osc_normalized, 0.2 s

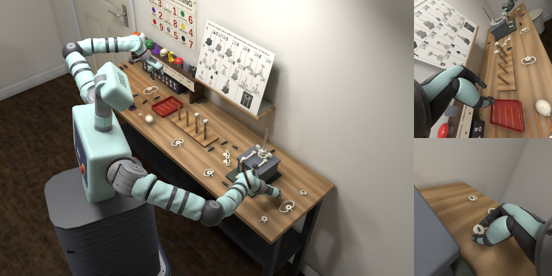R 678 -289 15, 41 34 -85, 63 -78 -1, 11, tips 13 22 105, 13 56 105, 5 36 58. L 404 425 250, 0 -1 -100, -82 57 0, 14, tips 13 -21 105, 13 -58 106, 6 -37 62. Base. Camera -73 -1197 1409, 31 66 -68, 91 -41 1

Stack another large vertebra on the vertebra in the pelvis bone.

[0.002, 0.007, 0.131, -0.002, 0.001, 0.066, 1.00, 0.000, 0.000, 0.000, 0.000, 0.000, 0.000, 0.000, 0.000, 0.000, 0.000, 0.000, 0.000, 0.000, 0.000, 0.000, 0.66, 0.000, 0.000, 0.000, 0.000, 0.000, 0.000, 0.000, 0.000, 0.000, 0.000, 0.000, 0.000]
